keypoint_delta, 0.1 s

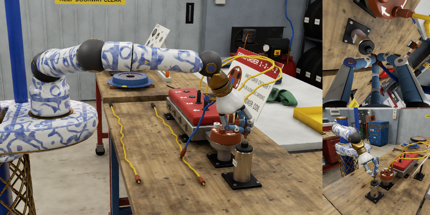R 269 429 1115, 51 84 18, 83 -54 16, 9, tips 0 -9 142, 14 3 145, -13 5 144. Base. Camera 1437, 1 31 95, 100 -2 0

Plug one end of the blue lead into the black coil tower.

R501509497504496507490506504t500504498i485496492m513495494 B500500500
